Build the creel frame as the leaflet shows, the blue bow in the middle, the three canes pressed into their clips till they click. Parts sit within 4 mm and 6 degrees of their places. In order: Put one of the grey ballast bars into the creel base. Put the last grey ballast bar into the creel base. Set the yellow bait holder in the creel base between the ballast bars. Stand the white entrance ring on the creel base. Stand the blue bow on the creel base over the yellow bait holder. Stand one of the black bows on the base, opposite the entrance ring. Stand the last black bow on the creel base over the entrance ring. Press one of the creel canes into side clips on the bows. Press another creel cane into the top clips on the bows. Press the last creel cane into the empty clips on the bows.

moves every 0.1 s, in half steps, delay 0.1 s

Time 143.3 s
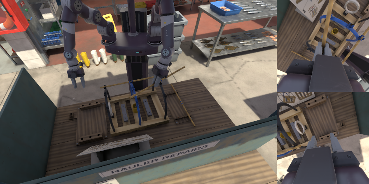C548 R388681423501594465400498494048e405567475 L516673416470593479444500583011e530560465

L396508523499532503500
L403508522501530502500
L412508518501526502500
L423512513501520502500
L432516509498516501500
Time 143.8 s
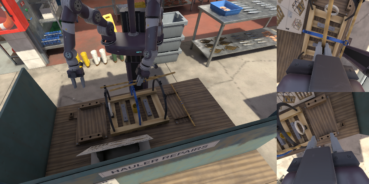C548 R388681423501594465400498494048e405567475 L490676421465593489469500595011e517562463

L449520504498510501500
L465520496
L483512497
hold
hold
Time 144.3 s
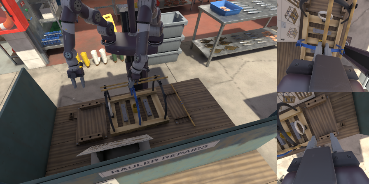C548 R388681423501594465400499494048e405567475 L477680422464593491476500597011e509567460

L503500503
hold
hold
L494508501
L487518500500498500500
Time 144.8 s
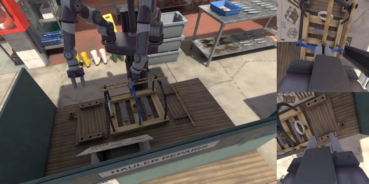C548 R388681423501594465400499494048e405567475 L477681422464593491476500597011e509567460

L484520499
L487516500
L494508501
L498500501
hold
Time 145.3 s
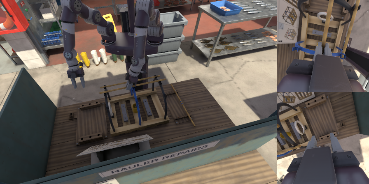C548 R388681423501594465400499494048e405567475 L473685421464593491475500597011e506570458

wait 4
L503498503
hold
hold
hold
L503498501
L504500500
L504508500
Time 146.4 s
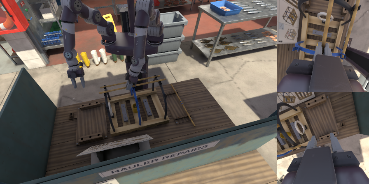C548 R388681423501594465400499494048e405567475 L473685421464593491475500597011e506570458

L503518501
L501520502
L502518504
L502516504
L503516503
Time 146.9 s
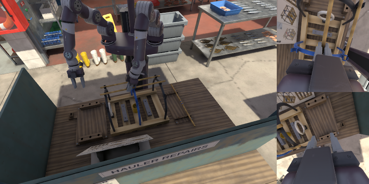C548 R388681423501594465400499494048e405567475 L474689421464593491475500597011e505574455

L503516501
L503518501
L503520501
hold
L503510503
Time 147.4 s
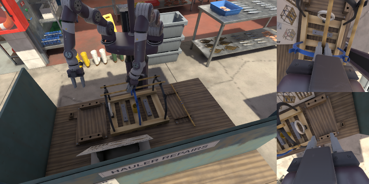C548 R388681423501594465400499494048e405567474 L473691421463592490475501597011e505575454

L503500503
L503494503
L503488503
L504488505
L504492505
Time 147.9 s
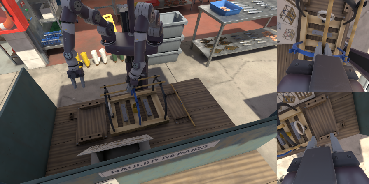C548 R388681423501594465400499494048e405567475 L473690420463592491475500597011e505574455

L503496503
hold
hold
L503506503
L503512503499500498519
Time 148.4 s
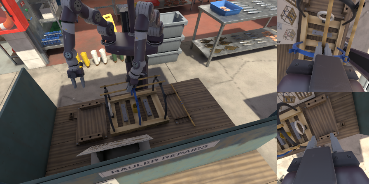C548 R388681423501594465400499494048e405567475 L473690421463592491475500597011e505574455

hold
L504502505
hold
L503496503
L509480505
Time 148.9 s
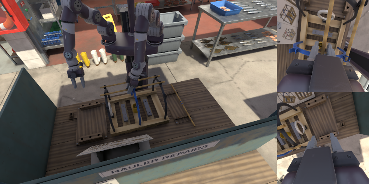C548 R388681423501594465400499494048e405567475 L474691421464593491475500597030e505575454

L519462507500498500500
L537444509500492500500
L557434514500484500500
L572430513500476500500
L581434514503474501500
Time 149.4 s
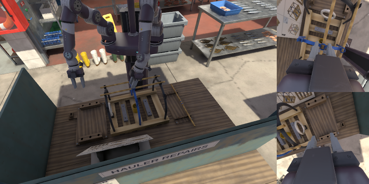C548 R388681423501594465400499494048e405567475 L483678422465593487467501594030e511565461

L591446516503472501500
L600458516502470499500
L604472516501470497500
L607480517501470497500
L608488519500470500500
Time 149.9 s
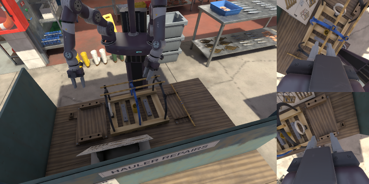C548 R388681423501594465400499494048e405567474 L509666426469593479443500582030e525554475

L608494521500472500500
L610500520501472497500
L610506520501470497500
L609518518501468497500
L605530518501468497500
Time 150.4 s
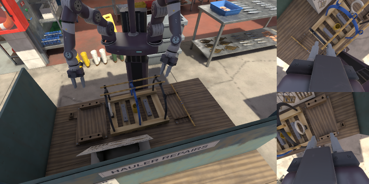C548 R388681423501594465400499494048e405567474 L538665431475592471423499563030e538552481

L598544517502466499500
L593558515500464500500
L581572514499464498500
L570580514501466497500
L559588513501468497500
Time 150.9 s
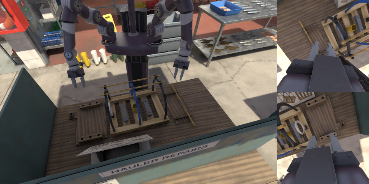C548 R388681423501594465400499494048e405567474 L562681434485592465407499536030e554561476

L548594509501468497500
L539598509501470497500
L535598508499470498500
L530598508499472498500
L530600508501472497500
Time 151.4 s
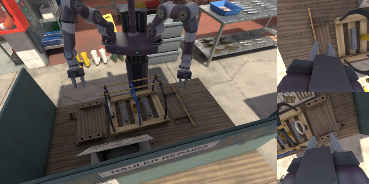C548 R388681423501594465400499494048e405567474 L573707436495593463400499509030e566583468

L530600508501472497500
L530600508499472498500
L528596509499472498500
L526590510501474497500
L521568508501480497500
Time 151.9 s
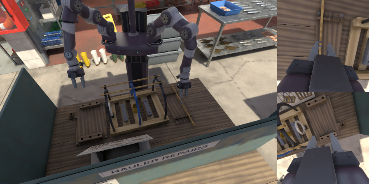C548 R388681423501594465400498494048e405567474 L581734437505593463401499484030e572609465

L513544505499486498500
L504522505
L502508504
hold
L499498503
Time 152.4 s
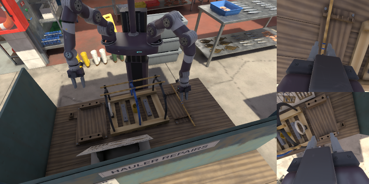C548 R388681423501594465400498494048e405567475 L584743438509593464403500476030e573620465

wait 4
L498498501
L496498502
hold
hold
hold
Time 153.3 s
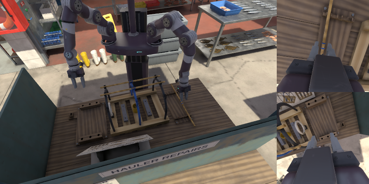C548 R388681423501594465400498494048e405567474 L583743438509593464403500476030e573620465

L499514489
L498532477
L498550468
L502556466
L502548475
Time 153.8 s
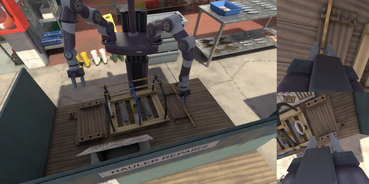C548 R388681423501594465400498494048e405567474 L583751432509593464403500476030e572627462

L500534487
L500516496
L500502500
L499498503
L499498503500500500470
